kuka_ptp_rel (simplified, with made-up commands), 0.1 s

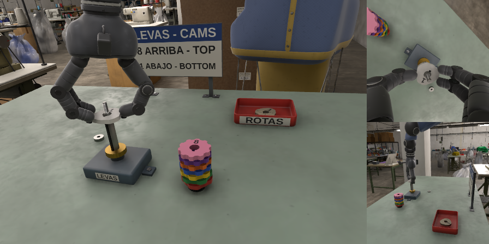R joints 121 13 -131 88 -62 22 -158, 888 -79 121, 13 -11 -99, 75 -64 17, 42, tips 0 -34 159, 15 30 161, -15 30 161. Torso joints 625. Camera 1140 293 315, -70 -54 -46, -58 81 -8

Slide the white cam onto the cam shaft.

PTP_REL {A1 -0.14, A2 0.00, A3 -0.01, A4 0.05, A5 0.08, A6 -0.16, A7 0.08}
GRIP(26.7)
